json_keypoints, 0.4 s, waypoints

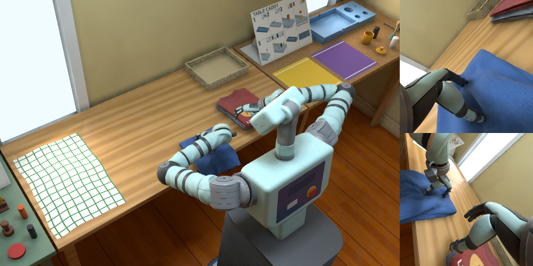R 443 -186 121, 14 10 -98, 80 57 17, 59, tips 12 3 105, 18 75 106, 3 76 105. L 483 -6 18, 2 1 -100, -100 -6 -2, 72, tips 13 4 104, 17 -80 107, 4 -82 105. Base. Camera -482 854 1491, 52 -44 -73, -60 -80 6
{"right": {"points": [426.2, -197.8, 239.5, 411.5, -208.4, 114.4, 475.2, -163.3, 128.2], "thumb": [12.4, 3.4, 104.9], "index": [17.5, 75.1, 105.5], "middle": [3.1, 75.5, 105.1]}, "left": {"points": [480.9, -6.7, 138.4, 437.1, -8.7, 17.7, 528.5, -3.5, 19.2], "thumb": [12.8, 3.6, 104.2], "index": [17.4, -79.6, 106.9], "middle": [3.6, -81.5, 105.1]}, "base": [0.0, 0.0, 0.000]}

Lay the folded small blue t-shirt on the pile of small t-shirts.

{"right": {"points": [424.1, -200.0, 240.1, 409.7, -210.5, 114.9, 473.5, -165.4, 129.0], "thumb": [12.5, 3.3, 104.9], "index": [17.5, 75.3, 105.5], "middle": [3.2, 75.7, 105.1]}, "left": {"points": [479.3, -8.4, 137.5, 436.2, -9.9, 16.7, 526.3, -4.8, 18.3], "thumb": [13.1, 2.2, 104.8], "index": [17.4, -82.3, 105.2], "middle": [3.5, -81.1, 105.5]}}
